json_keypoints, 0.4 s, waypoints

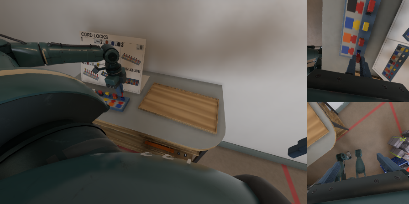R 343 -177 1032, 0 0 -100, 0 -100 0, 110. L 335 476 847, 0 -1 -100, 92 40 -1, 13. Base. Head 40 48. Camera 90 50 1281, 52 43 -74, 64 -77 0
{"right": {"points": [343.3, -176.5, 1152.0, 343.3, -111.5, 1032.0, 343.3, -241.5, 1032.0]}, "left": {"points": [335.5, 477.6, 966.7, 350.4, 483.0, 846.6, 320.3, 469.8, 846.8]}, "base": [0.0, 0.0, 0.000], "head": [0.690, 0.837]}

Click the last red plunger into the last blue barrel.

{"right": {"points": [343.6, -176.6, 1151.7, 343.6, -111.5, 1031.7, 343.6, -241.5, 1031.7]}, "left": {"points": [337.1, 478.6, 958.7, 346.0, 481.7, 838.6, 327.7, 473.6, 838.8]}, "base": [-0.2, -0.1, 0.000]}
